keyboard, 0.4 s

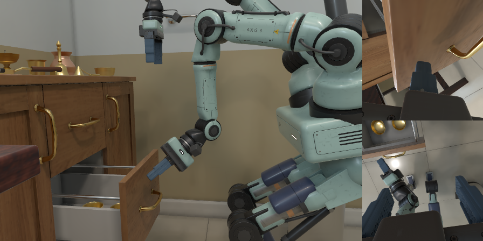R -90 -68 983, 0 100 0, 16 0 99, 94. L -91 275 789, -77 55 -34, 61 79 -10, 0. Camera 457, 0 14 99, 100 2 0

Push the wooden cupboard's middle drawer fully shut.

L> a25 r1 w4
